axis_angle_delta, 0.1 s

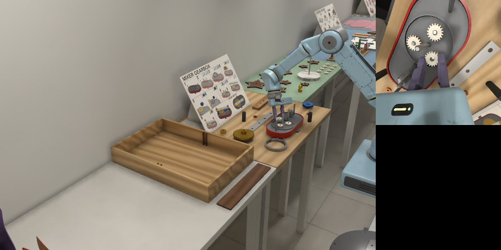R 543 63 911, -33 29 -90, 67 74 0, 23. Base. Camera -121 1568 1702, 56 -70 -46, -79 -61 -4

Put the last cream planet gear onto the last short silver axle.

position: 0.1 0.0 -0.6; gripper: 1.4
base: 0.0 0.0 0.0
